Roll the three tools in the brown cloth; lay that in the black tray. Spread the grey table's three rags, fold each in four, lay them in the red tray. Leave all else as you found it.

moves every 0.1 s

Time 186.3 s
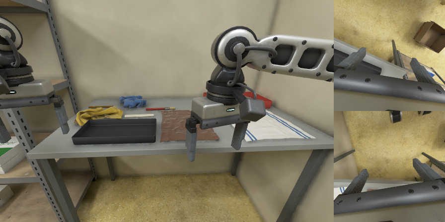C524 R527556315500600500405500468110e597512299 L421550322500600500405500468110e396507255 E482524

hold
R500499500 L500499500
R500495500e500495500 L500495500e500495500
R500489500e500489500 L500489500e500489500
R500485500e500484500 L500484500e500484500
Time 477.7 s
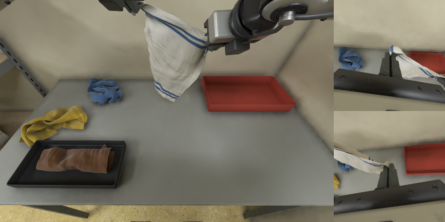C549 R531543346488566574599500517002e606504282 L479526357514561578598500482002e408521296 E500549

R514486514501500500500 L498514498498500501500
R513487515502500500500 L497514497498500501500
R512487515 L497514497498500500500
R510488513501500501500 L498513497498500500500
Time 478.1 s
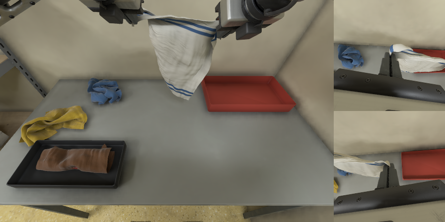C549 R536537352487565575599500517002e608505280 L478532356514563576598500482003e406524295 E500549

R508490511501500501500e502497496 L498511497498500500500
R507493509 L498508498
R505496505 L498505499499499500500
L499502500
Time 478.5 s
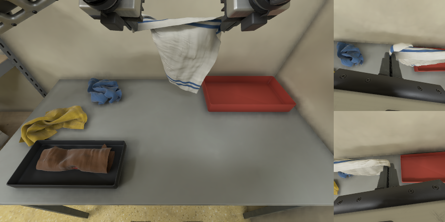C549 R538535355487565575599500517002e609504278 L477535355514564575598499482003e405526295 E500549

hold
hold
hold
hold
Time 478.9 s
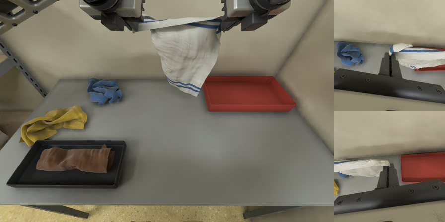C549 R538535355487564575599500517002e609504278 L478535355514564575598499482003e405526295 E500549

hold
hold
hold
hold
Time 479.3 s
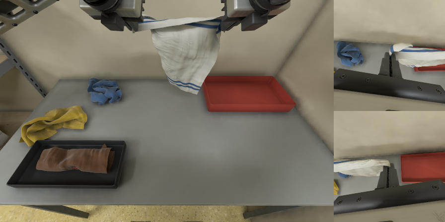C549 R538534355487564575599500517002e609504278 L478535355514564575598499482003e405526295 E500549

hold
hold
hold
hold
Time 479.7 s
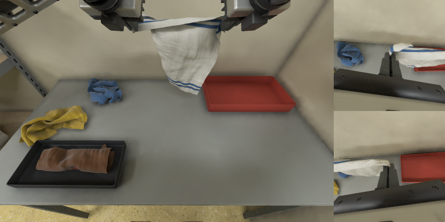C549 R538534355487564575599500517002e609504278 L478535355514564575598499482003e405526295 E500549

hold
hold
hold
hold
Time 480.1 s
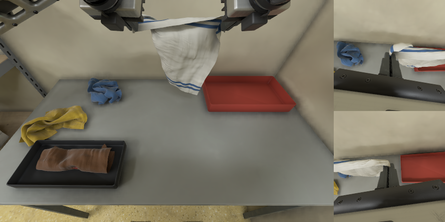C549 R538534355487564575599500517002e609504278 L478535355514564575598499482003e405526295 E500549

hold
hold
hold
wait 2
L498499501498498498500
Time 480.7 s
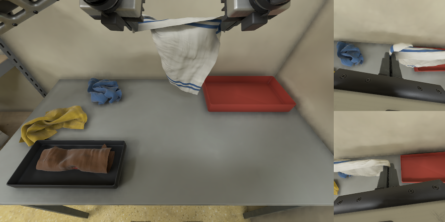C549 R538534355487564575599500517002e609504278 L478535355514565575598499482003e405526295 E500549

L498499501497497494500
L499500500495496492500
L498500500494495491500
L498500500494494490500
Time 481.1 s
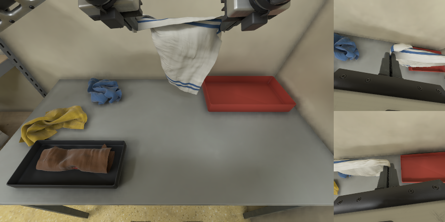C549 R538534355487564575599500517002e609504278 L477535355518568571598486488003e405527295 E500549

L498500501493494489500
L498500501492493488500
L498499501492493488500
L498500500491492488500
